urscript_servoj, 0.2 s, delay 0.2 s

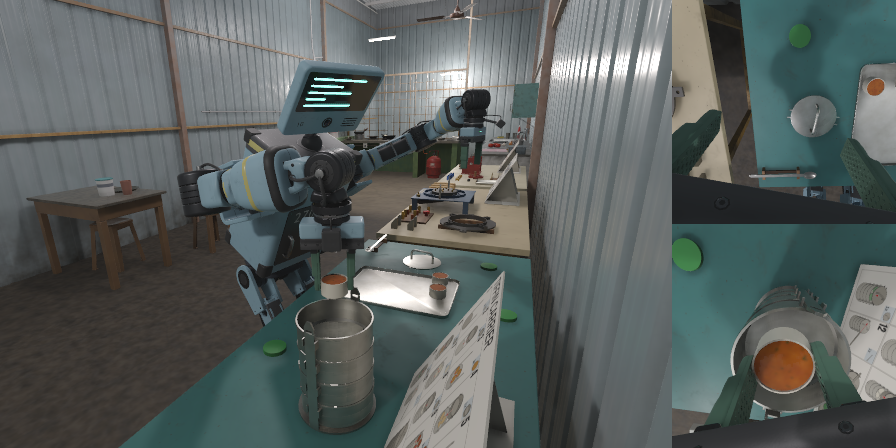R joints 132 53 -95 71 97 -101 -110, 572 -431 240, 0 0 -100, 78 62 0, 49. L joints 148 55 -95 82 -74 114 -149, 499 390 365, 0 0 -100, 0 -100 0, 110. Torso joints 414. Base. Camera 986 -897 534, -63 72 -28, 76 65 -3
servoj([2.3099, 0.9240, -1.6638, 1.2461, 1.6969, -1.7572, -1.9137]) # right
rq_move(142) # right
servoj([2.5863, 0.9521, -1.6515, 1.4377, -1.2843, 1.9930, -2.6083]) # left
rq_move(0) # left
set_torso([0.414])
set_base([0.000, 0.000, 0.0000])

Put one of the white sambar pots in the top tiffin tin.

servoj([2.2763, 0.9388, -1.6633, 1.2676, 1.6845, -1.7235, -1.9094]) # right
rq_move(161) # right
set_base([0.000, 0.000, -0.0002])
